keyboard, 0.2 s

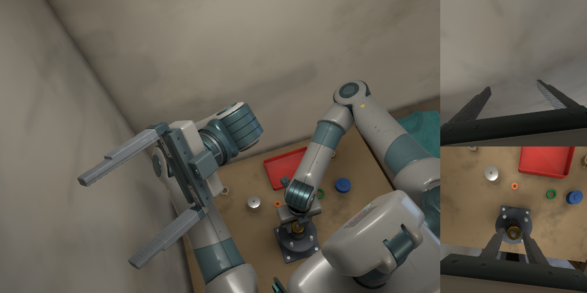R 69 1209 413, 0 100 0, 97 0 26, 53. L -212 433 169, -62 -30 -73, 25 80 -55, 128. Camera 1379, -14 84 53, 99 16 0

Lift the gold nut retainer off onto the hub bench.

R> f4
